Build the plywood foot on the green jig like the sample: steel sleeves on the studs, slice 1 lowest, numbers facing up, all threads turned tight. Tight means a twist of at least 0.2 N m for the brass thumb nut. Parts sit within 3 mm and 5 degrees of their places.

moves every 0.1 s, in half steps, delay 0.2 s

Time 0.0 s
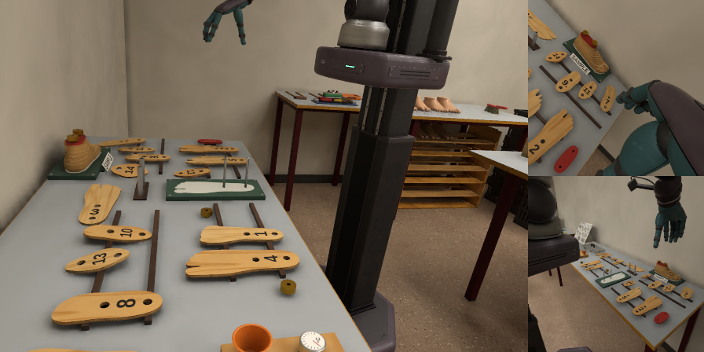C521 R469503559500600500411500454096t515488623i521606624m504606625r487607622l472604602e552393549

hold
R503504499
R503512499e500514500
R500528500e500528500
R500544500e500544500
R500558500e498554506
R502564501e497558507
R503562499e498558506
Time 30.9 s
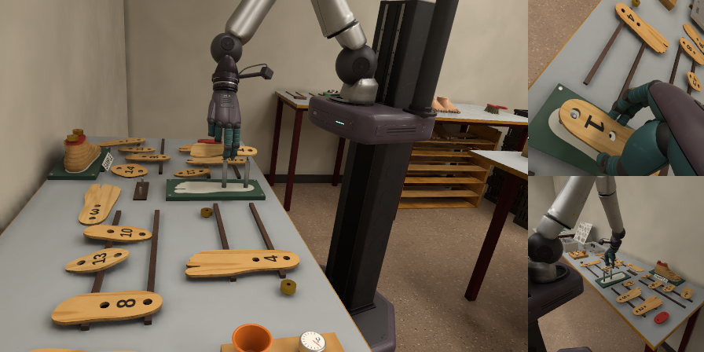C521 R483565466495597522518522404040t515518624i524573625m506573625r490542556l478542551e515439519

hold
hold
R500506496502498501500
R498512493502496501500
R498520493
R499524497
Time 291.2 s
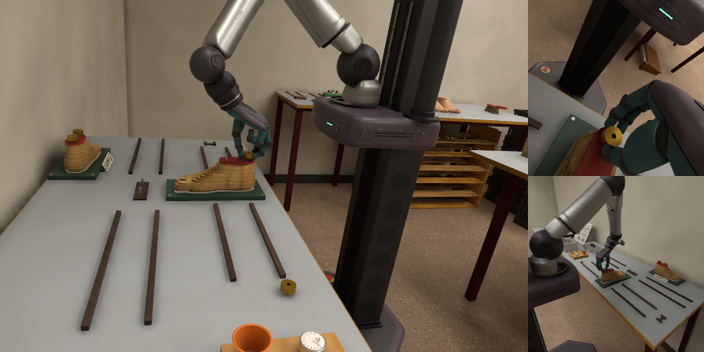C521 R495567469500600508600500502017t513529624i524561625m506562624r490543556l478541551e497456518

R497498501497654501500e545538681
R497500501497650501500e562530661
R497498501496616500500e555522618
R497498501496570500500
Rt507520493
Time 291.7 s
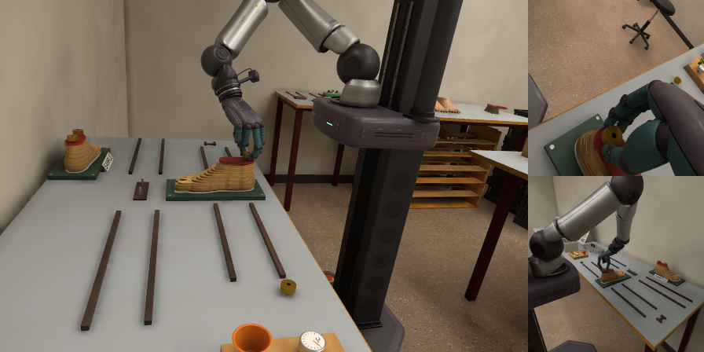C521 R495567469506600504555501417017t513530624i524561626m506563625r490543556l478541551e504463552

R498500499497512501500
hold
hold
hold
R502498501497492507500t503512497i498493498m500494498e501514513
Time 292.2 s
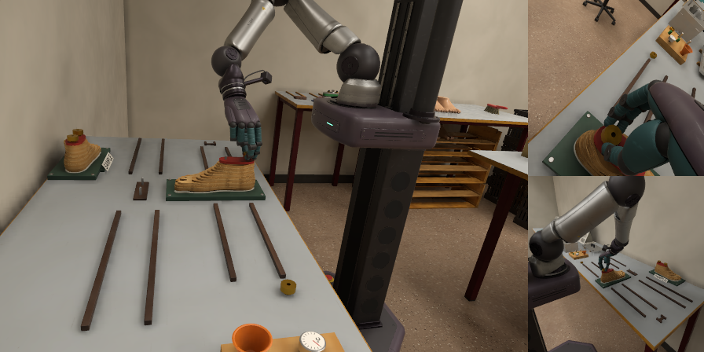C521 R495567469507600502543499410017t514531624i524562626m506563625r490543556l478541551e506463556

R504498501495478513500t501502500i500499500m500499500e496534526
R504496500493438512500t500498500i500502500m500502500e465588534
R502498501495396509500t500497500i500504500m500504500e434612504
R498500499496366505500t500494500i500509500m500507500r500499501l500499501
R496500499499352502500t501494500i500507500r500499502l501498503
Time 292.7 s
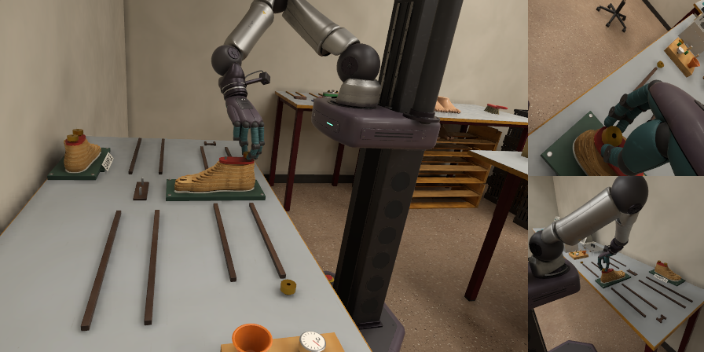C521 R496566469501600501565500424022t514527625i524564626m506566625r490543556l478541551e502473560

R499498497500346500500t501497500m500503500r500498506l501498505
R499498497500344500500i499500500r500499504l501499503
R499498497498344499500r501497504l500500502
R500498496499342497500i500499499m501499500r500498503l500500502
R501498496501342498500r500499503
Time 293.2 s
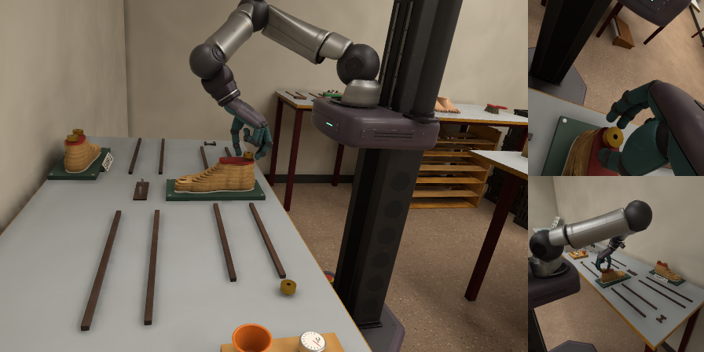C521 R495567470499600500598501517032t515523624i524570626m506570625r490540561l479539555e487484541

R501498496500342500500e488462388
R501498496500344500500r500501502l500500502e505438394
R501498496500344500500e520418411
R501498498502344501500
R502498501502344501500r500501501l501500501
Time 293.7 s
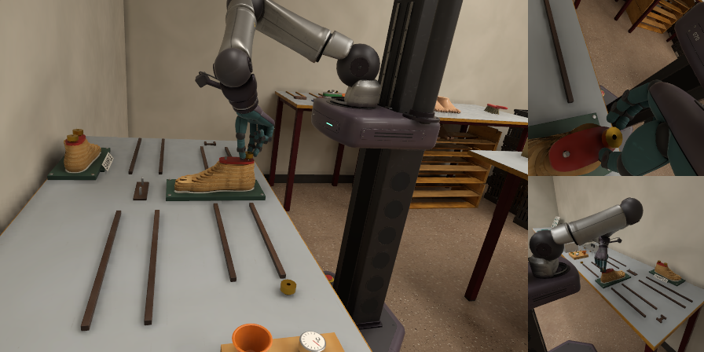C521 R495567469500600499531501595031t515523624i524570625m507570625r490540565l478539558e485476520

R502498501502344501500e519464496
R502498501502344501500
R502498501500346500500
R502498501500346500500e538460579
R504498501500346500500
